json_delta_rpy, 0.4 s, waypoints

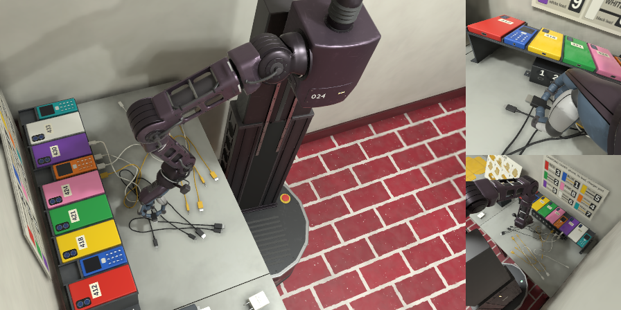R 163 -454 70, 42 0 -91, -2 -100 0, 6, tips 15 26 90, 15 50 92, 5 38 53, -9 36 47, -18 35 43. Base. Camera 786 -567 1450, -48 25 -84, 27 95 12

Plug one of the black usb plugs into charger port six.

{"arm": {"position": {"x": 0.3, "y": -0.6, "z": -0.4}, "grip": 0.00, "thumb": {"thumb_x": 0.2, "thumb_y": 10.1, "thumb_z": -5.1}, "index": {"index_x": 1.7, "index_y": -10.7, "index_z": -5.5}, "ring": {"ring_x": -0.2, "ring_y": 0.2, "ring_z": -0.1}, "little": {"little_x": 0.4, "little_y": 0.0, "little_z": -0.2}}, "base": {"forward": 45.0, "left": -8.9, "turn_left": -12.4}}
